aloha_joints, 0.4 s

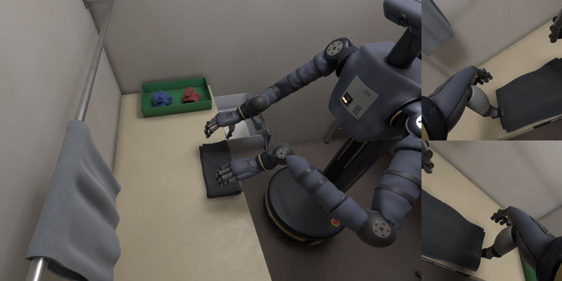R joints 37 18 -42 106 -1 -81 44, 620 -97 908, 33 -4 -94, 94 0 33, 82, tips 15 -2 124, 21 95 126, 4 96 125, -13 96 121, -27 95 107. L joints 58 39 -70 108 16 -67 73, 620 111 906, 33 -12 -94, -94 0 -33, 82, tips 15 2 124, 21 -95 126, 4 -95 125, -13 -96 121, -28 -96 106. Torso joints 665. Base. Camera 779 529 1636, -13 -63 -76, -98 20 0
[1.009, 0.673, -1.219, 1.878, 0.283, -1.163, 1.274, 0.85, 0.015, 0.002, 0.124, 0.021, -0.095, 0.126, 0.004, -0.095, 0.125, -0.013, -0.096, 0.121, -0.028, -0.096, 0.106, 0.649, 0.318, -0.725, 1.844, -0.025, -1.410, 0.760, 0.86, 0.015, -0.002, 0.124, 0.021, 0.095, 0.126, 0.004, 0.096, 0.125, -0.013, 0.096, 0.121, -0.027, 0.095, 0.107, 0.665, 0.000, 0.000, 0.000]

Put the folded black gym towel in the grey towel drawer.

[0.874, 0.718, -1.260, 2.059, -0.079, -1.219, 1.425, 0.85, 0.015, 0.001, 0.124, 0.021, -0.095, 0.125, 0.004, -0.095, 0.125, -0.013, -0.096, 0.121, -0.027, -0.097, 0.106, 0.482, 0.402, -0.790, 2.035, -0.270, -1.302, 0.907, 0.85, 0.015, -0.001, 0.124, 0.021, 0.096, 0.126, 0.004, 0.095, 0.125, -0.013, 0.096, 0.121, -0.027, 0.097, 0.106, 0.665, 0.000, 0.000, -0.001]
